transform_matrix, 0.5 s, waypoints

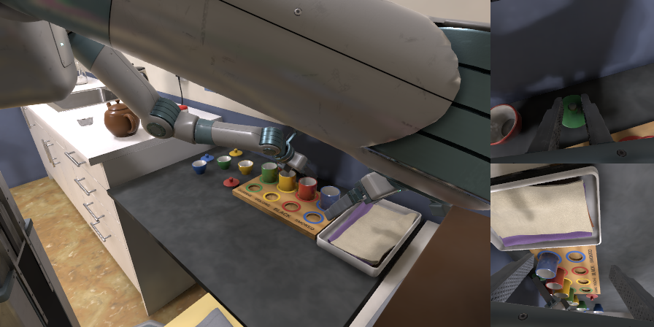R 650 -181 913, 0 60 -80, -100 0 0, 128. L 763 137 813, 69 13 -71, 18 -98 0, 30. Base. Camera 187 -599 1331, 36 82 -45, 91 -42 -4
right matrix: 0.004 -1.000 0.001 0.650 -0.800 -0.003 0.600 -0.181 -0.600 -0.003 -0.800 0.913; gripper: 0.128
left matrix: 0.698 0.175 0.694 0.763 0.121 -0.984 0.127 0.137 0.705 -0.004 -0.709 0.813; gripper: 0.030
base: 0.000 0.000 0.000

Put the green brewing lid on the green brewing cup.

left matrix: 0.698 0.175 0.694 0.764 0.120 -0.984 0.128 0.137 0.705 -0.006 -0.709 0.813; gripper: 0.021
base: 0.000 0.000 -0.001
